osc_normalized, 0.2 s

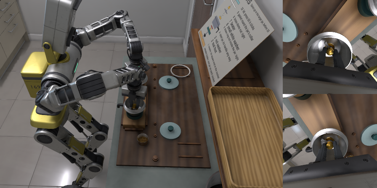R 397 -93 958, 0 0 -100, 97 -22 0, 22. L 395 96 959, 0 0 -100, -88 -48 0, 23. Base. Camera 453 -953 1880, -2 71 -70, 100 3 1

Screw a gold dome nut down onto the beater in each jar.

[0.000, 0.000, 0.000, 0.000, 0.000, 0.000, 0.42, 0.000, 0.000, 0.000, 0.000, 0.000, 0.000, 0.40, 0.000, 0.000, 0.000]
